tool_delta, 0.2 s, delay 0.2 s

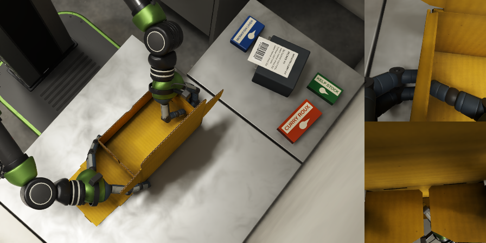R -148 1221 207, 55 56 62, -75 0 66, 126, tips 0 -86 138, 12 84 140, -12 85 139. L 21 1239 348, 47 81 -34, -64 5 -76, 4, tips 0 11 126, 12 -10 130, -12 -11 129. Base. Camera 2030, 1 97 25, 100 -1 0

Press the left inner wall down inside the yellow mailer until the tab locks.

R500500501500500499500t500506503i500499501m500497501 L488501514498503501496t500500501i500504499m500503500 B500500500
